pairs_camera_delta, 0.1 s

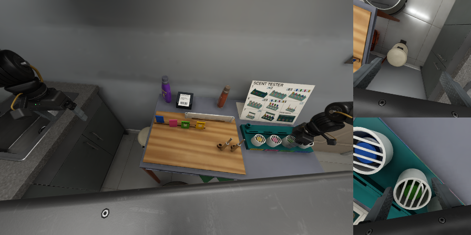R 667 139 692, 0 57 82, -58 67 -46, 71. L -421 1 457, 0 57 82, -100 2 -2, 110. Base. Camera 712, 0 -57 -82

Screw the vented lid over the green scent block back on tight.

R: position x=+0 y=+0 z=-1 rotation rx=-0.1 ry=-18.5 rz=-26.3 | L: position x=+0 y=+0 z=+0 | base forward=+0 left=+0 turn_left=+0.0
